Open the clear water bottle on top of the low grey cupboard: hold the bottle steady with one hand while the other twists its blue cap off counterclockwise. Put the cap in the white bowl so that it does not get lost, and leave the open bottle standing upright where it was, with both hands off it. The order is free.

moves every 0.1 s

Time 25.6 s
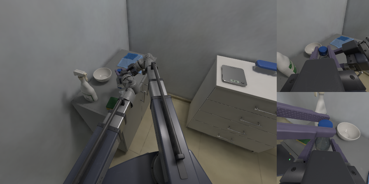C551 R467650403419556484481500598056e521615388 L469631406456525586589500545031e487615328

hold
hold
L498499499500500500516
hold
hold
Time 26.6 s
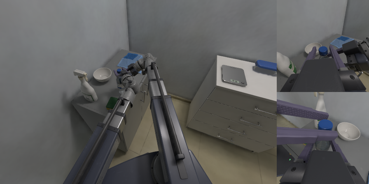C551 R467650403419556484481500598056e521615388 L468631406459525588591500542047e487615328

L501500500500518500500
L501500500500523500500
L502500500500523500500
L502499500500518500500
L501499500500513500500
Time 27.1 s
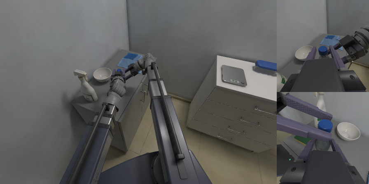C551 R467650403419556484481500598055e521615388 L470631406492526596600500508047e471615322

L501500500500512500500
L501499499500512500500
L501499499500511500500
L500499500500510500500
L501500500500510500500
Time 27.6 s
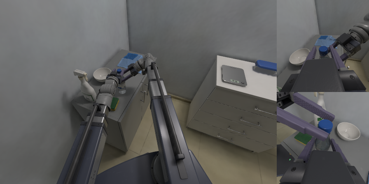C551 R467650403419556484481500598055e521615388 L470631406511526596599500488047e462615321

L501500500500511500500
L501499499500511500500
L502499499500513500500
L503500499500518500500
L503499500500523500500
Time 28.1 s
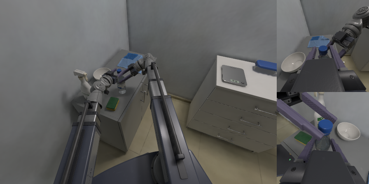C551 R467650403419556484481500598055e521615388 L471632406536526589593500463047e451615324

L502498499501526500500
L502498498501526499500
L502498498500523499500
L502499499500517500500
L501499499500509500500
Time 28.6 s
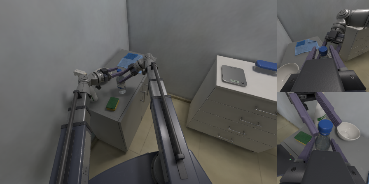C551 R468650403419556484481500598055e521615388 L472631406568526569572500430047e435615337

hold
hold
hold
L500500500500500500460
L500499500500500500460
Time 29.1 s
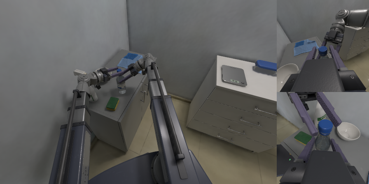C551 R467650403419556484481500598056e521615388 L472631405568526568571500429047e434615338

L499499500500500500460
L499499500500500500460
L499499499500500500466
hold
L500499500500498500500
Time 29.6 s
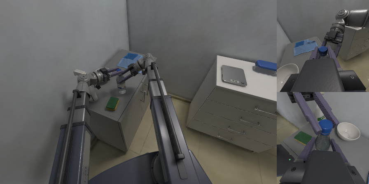C551 R467650403419556485481500598056e521615388 L472631405568525569571500429030e434615338

L499499500500494500500
L499499500500490500500
L499500501500485500500
L499500501500483500500
L498500501500482500500
